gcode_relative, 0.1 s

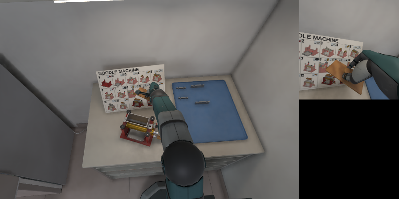R 114 -656 239, 38 -20 -91, -46 -89 0, 4, tips 16 36 124, 15 65 125, 7 45 63. Base. Camera 152 -139 1012, -5 -53 -85, -100 9 0

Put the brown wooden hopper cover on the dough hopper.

G91 G1 X4.7 Y6.5 Z0.6 A0.0 B0.0 C0.5 S0.0
